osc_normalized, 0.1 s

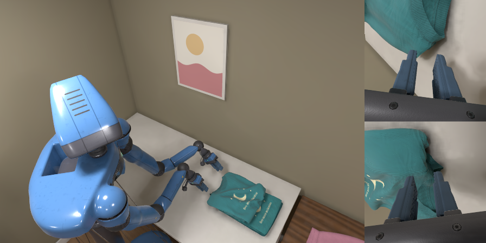R 514 166 894, 54 -19 -82, -61 59 -53, 26. L 651 314 893, 57 -42 -71, -51 49 -71, 26. Base. Camera 355 -794 2286, 5 77 -64, 99 -13 -8

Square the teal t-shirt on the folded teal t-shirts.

[-0.011, -0.013, 0.018, 0.014, 0.014, 0.014, -0.41, -0.006, -0.002, 0.015, 0.041, 0.016, 0.014, -0.40, 0.000, 0.000, 0.000]
